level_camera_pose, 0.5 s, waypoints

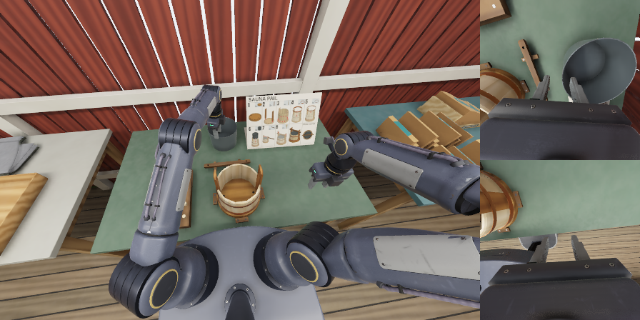R 287 535 263, -1 100 0, 100 1 10, 45. L -117 606 595, 0 100 -1, 18 1 98, 40. Base. Camera 771, 0 82 57, 100 0 0
R572634316499600500600501510045 L471652399500600499518501598040 B500500500

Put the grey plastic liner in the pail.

R573633316499600499599501513045 L471652400500600500516500599040
